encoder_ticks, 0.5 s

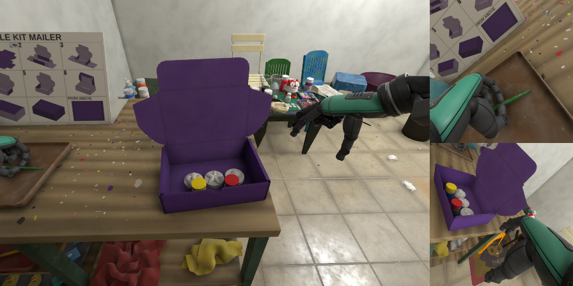R joints 48 57 -13 110 84 -78 -16, 533 -241 928, 8 12 -99, 67 73 14, 88, tips 15 -5 124, 24 98 126, 6 98 125, -10 40 66, -22 39 60. L joints 44 73 -27 82 72 -55 4, 585 512 800, 0 0 -100, -100 -5 0, 0, tips 18 -36 106, 20 -53 108, 6 -45 64, -10 -42 56, -22 -42 51. Torso joints 157. Base. Head -2 26. Camera 198 -3 1206, 77 -3 -64, -3 -100 1
2591,2693,1902,3305,3009,1156,1866,88,15,-5,124,24,98,126,6,98,125,-10,40,66,-22,39,60,2549,2876,1738,2986,2870,1424,2098,0,18,-36,106,20,-53,108,6,-45,64,-10,-42,56,-22,-42,51,157,0,0,2048,2030,2340

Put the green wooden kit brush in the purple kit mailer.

2592,2692,1901,3304,3009,1155,1865,88,15,-5,125,24,98,126,6,98,125,-10,40,65,-21,39,59,2594,2899,1753,3123,2827,1321,2228,0,18,-41,104,20,-48,105,6,-45,63,-11,-43,56,-22,-42,51,157,0,0,2048,2030,2341
